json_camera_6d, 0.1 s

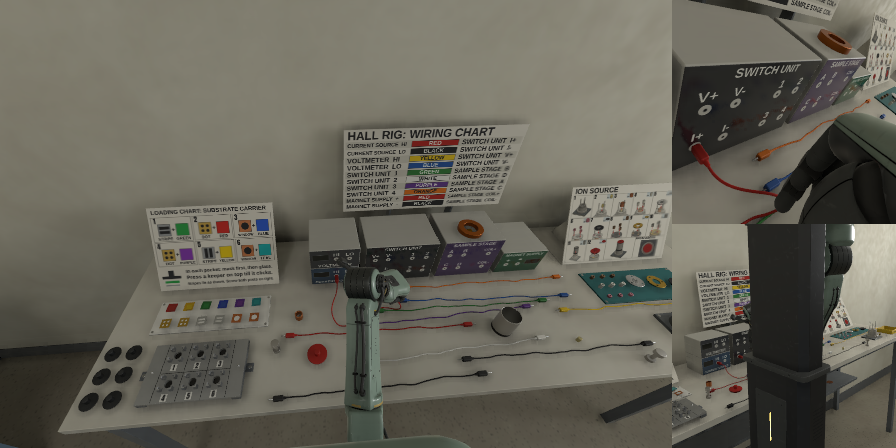R 138 221 829, -7 64 76, 86 -35 38, 10, tips 19 35 149, 21 76 150, 8 52 89, -13 49 79. Base. Head 86 42. Camera 841, 0 -74 -67
{"arm": {"position": [0.138, 0.221, 0.829], "rotation": [-0.511, -0.681, 0.525, 0.857, -0.353, 0.375], "gripper": 0.010, "thumb": [0.019, 0.035, 0.149], "index": [0.021, 0.076, 0.150], "middle": [0.008, 0.052, 0.089], "ring": [-0.013, 0.049, 0.079]}, "base": [0.000, 0.000, 0.000], "head": [1.499, 0.732]}

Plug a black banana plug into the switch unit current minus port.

{"arm": {"position": [0.167, 0.235, 0.817], "rotation": [-0.620, -0.564, 0.545, 0.784, -0.423, 0.455], "gripper": 0.009, "thumb": [0.020, 0.035, 0.149], "index": [0.021, 0.075, 0.150], "middle": [0.008, 0.052, 0.089], "ring": [-0.013, 0.049, 0.079]}, "base": [0.000, 0.000, 0.000], "head": [1.499, 0.732]}
